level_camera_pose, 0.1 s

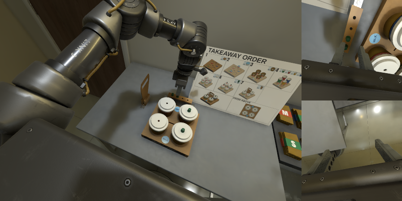R 578 319 -5, 0 100 0, 92 0 -39, 110. L 148 480 431, -1 100 -1, -32 -1 -95, 33. Base. Head 23 53. Camera 1379, 0 80 61, 100 0 0
R644580249500600500592500461110 L537620358499600499468499405033 B500500500 E500500

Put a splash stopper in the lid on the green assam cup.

L537624359500600500469500405033
